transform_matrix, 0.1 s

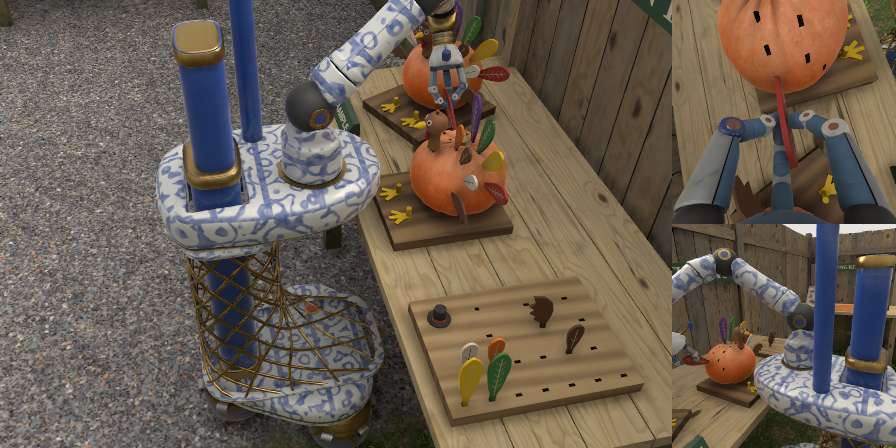R 456 179 195, -2 -59 -81, -67 60 -42, 2, tips 0 -9 143, 8 7 144, -7 -1 142. Base. Camera -174 -1303 1230, 16 72 -68, 98 -21 0
matrix: -0.738 -0.674 -0.021 0.456 -0.536 0.605 -0.589 0.179 0.410 -0.424 -0.808 0.195; gripper: 0.002; thumb: 0.000 -0.009 0.143; index: 0.008 0.007 0.144; middle: -0.007 -0.001 0.142
base: 0.000 0.000 0.000

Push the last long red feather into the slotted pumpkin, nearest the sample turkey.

matrix: -0.738 -0.674 -0.021 0.456 -0.536 0.605 -0.589 0.178 0.410 -0.424 -0.808 0.195; gripper: 0.003; index: 0.009 0.008 0.144; middle: -0.008 -0.001 0.142
